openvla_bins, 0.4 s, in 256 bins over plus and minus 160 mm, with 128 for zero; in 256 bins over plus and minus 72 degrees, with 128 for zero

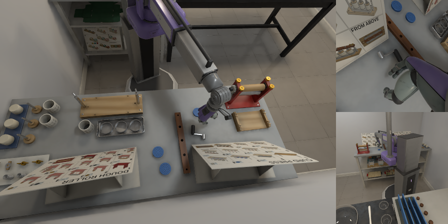R 231 42 866, 48 24 84, -83 44 35, 35, tips 15 23 121, 24 73 123, 6 73 122, -9 32 78, -18 33 70. Base. Camera 1705, 7 -43 -90

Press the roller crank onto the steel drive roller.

79 143 114 125 113 168 95 128 128 128 128 128 128 128 128 128 128 128 128 128 128 128 128 128 128
